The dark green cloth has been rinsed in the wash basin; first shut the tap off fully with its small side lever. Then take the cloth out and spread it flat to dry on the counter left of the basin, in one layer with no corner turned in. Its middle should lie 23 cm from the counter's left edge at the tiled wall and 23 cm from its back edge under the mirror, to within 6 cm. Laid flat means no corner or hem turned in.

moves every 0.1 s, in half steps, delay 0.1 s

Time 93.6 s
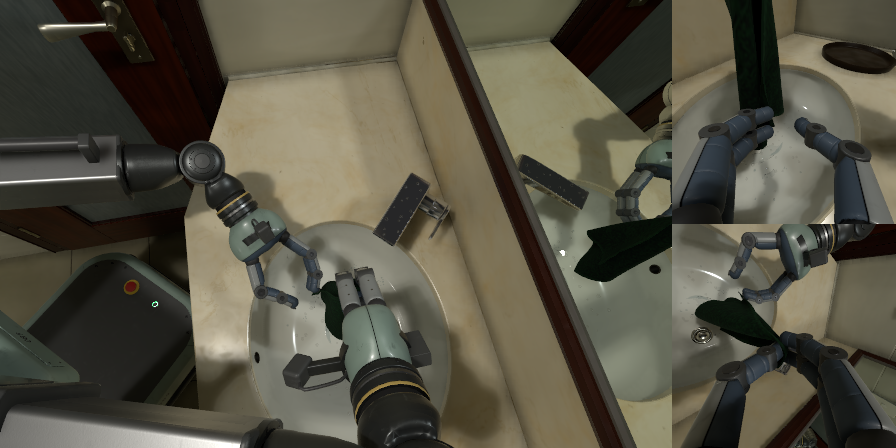C569 R512608270492574567480433572000t500495646i512504647m488504647e492568231 L494646275560541431424500435022t500520645i512480647m488481647e434617313

hold
hold
hold
hold
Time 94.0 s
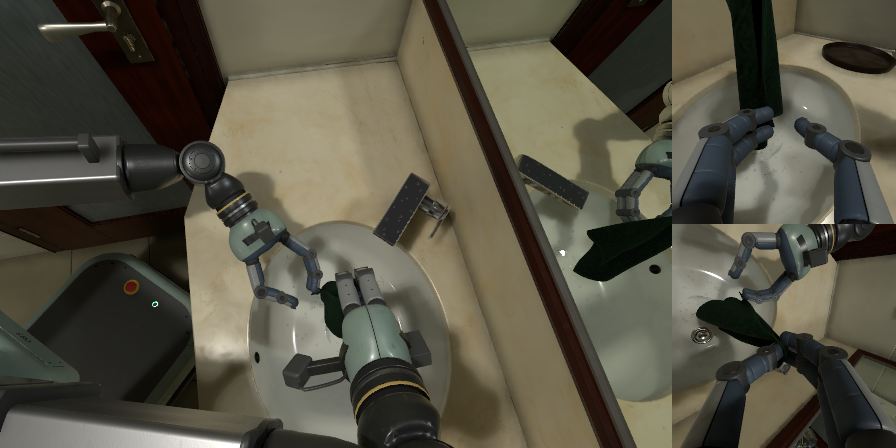C569 R512608270492574567480433572000t500495646i512504647m488504647e492568231 L494646275560541431424500435022t500520645i512480647m488481647e434617313

hold
hold
hold
hold
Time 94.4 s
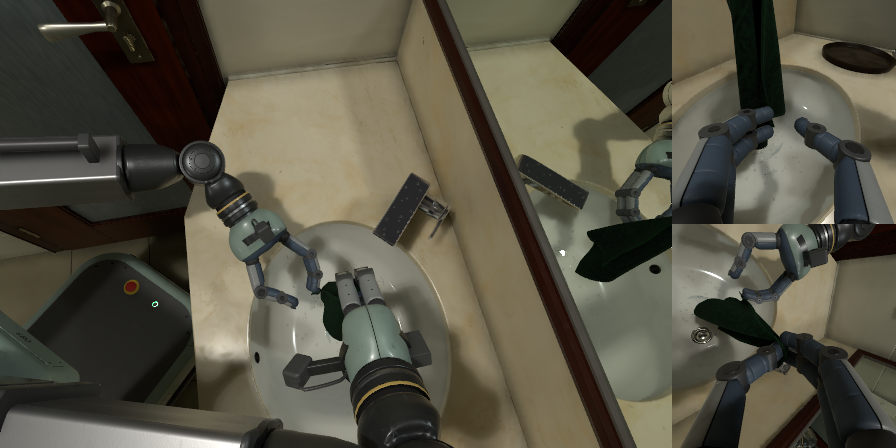C569 R512608270492574567480433572000t500495646i512504647m488504647e492568231 L494646275560541431424500435022t500520645i512480647m488481647e434617313

L498498502t500501500i500499500m500499500
L488500510
L480502518t500503500i500497500m500497500
L483506531m500497500
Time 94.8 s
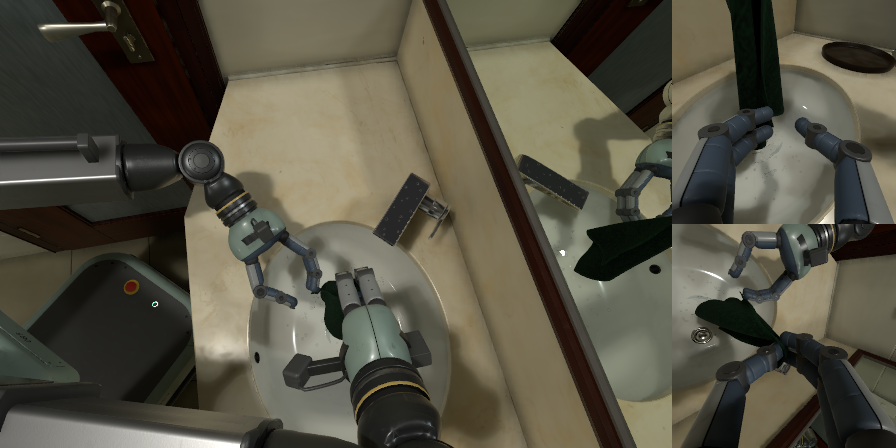C569 R512608270492574567480433572000t500495646i512504647m488504647e492568231 L494646276560541431424500435024t500521645i512480647m488480647e433617313

L493512541t500504500i500496500m500496500
L509514543
L520514541t500504500i500496500m500496500
L522510529
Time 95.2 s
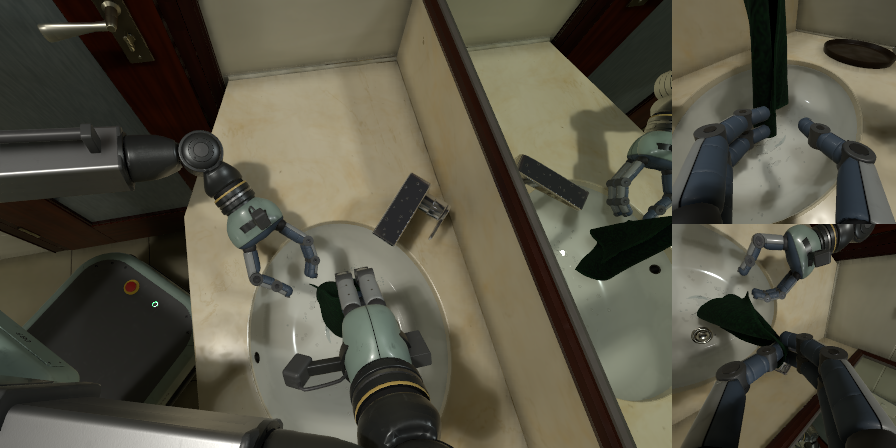C569 R512608270492574567480433572000t500495646i512504647m488504647e492568231 L493648281560541431424500435032t500525645i512476647m488476647e432618317

L521506517
hold
hold
hold
